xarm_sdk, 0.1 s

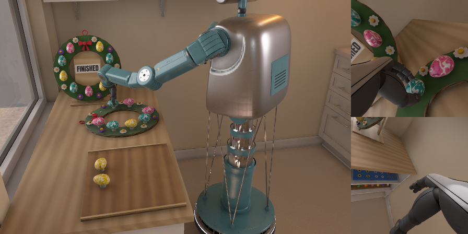R 443 -203 202, 0 0 -100, 100 0 0, 96, tips 15 -12 123, 21 106 124, 4 106 125. L 638 301 53, 0 0 -100, -77 64 0, 32, tips 16 -22 124, 24 -69 126, 7 -68 126. Base. Camera -621 1267 719, 58 -69 -44, -77 -64 -1
right.set_servo_cartesian([442.5, -202.7, 201.7, -180.0, 0.0, 90.0])
right.set_gripper_position(850)
right.move_thumb(15.0, -12.0, 123.1)
right.move_index(21.2, 105.6, 124.3)
right.move_middle(4.0, 106.3, 125.3)
left.set_servo_cartesian([638.0, 300.6, 52.8, 179.9, 0.0, -129.5])
left.set_gripper_position(286)
left.move_thumb(15.6, -21.6, 124.3)
left.move_index(23.6, -69.4, 125.7)
left.move_middle(6.9, -68.5, 125.5)
base.move(0.0, 0.0, 0.0)

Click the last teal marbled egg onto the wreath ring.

right.set_servo_cartesian([442.2, -202.7, 201.7, -180.0, 0.0, 90.0])
left.set_servo_cartesian([638.3, 301.0, 54.4, 179.9, 0.0, -129.4])
left.set_gripper_position(155)
left.move_thumb(17.5, -43.6, 118.3)
left.move_index(22.1, -57.6, 122.6)
left.move_middle(6.0, -57.7, 121.8)
